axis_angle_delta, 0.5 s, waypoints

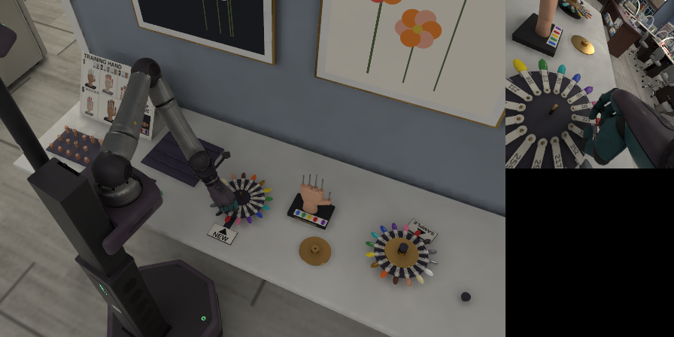R 341 -196 59, 4 -1 -100, -22 -98 0, 6, tips 18 32 106, 18 61 107, 7 44 65, -10 41 57, -22 41 52. Base. Camera -384 -880 1501, 50 39 -78, 57 -82 -4

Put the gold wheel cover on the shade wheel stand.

position: 2.9 -20.3 2.4; rotation: 0.02 0.05 1.00 27.5; gripper: 0.6; thumb: 0.0 -0.1 0.0; index: 0.0 0.0 0.0; middle: -0.1 0.0 0.9; ring: 0.0 -0.1 0.7; little: 0.1 -0.2 0.7
